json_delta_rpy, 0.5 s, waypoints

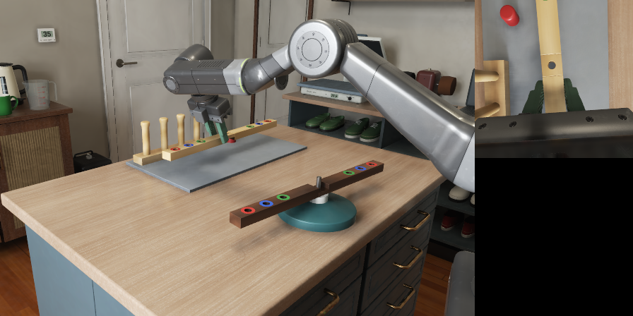R 775 -218 70, -7 -40 -91, -98 18 0, 29. Base. Camera 205 718 397, 45 -83 -33, -87 -49 3

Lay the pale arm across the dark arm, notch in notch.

{"arm": {"position": {"x": -93.8, "y": 42.9, "z": 51.2}, "rotation": {"roll": 0.0, "pitch": 0.3, "yaw": 19.0}, "grip": 0.00}}
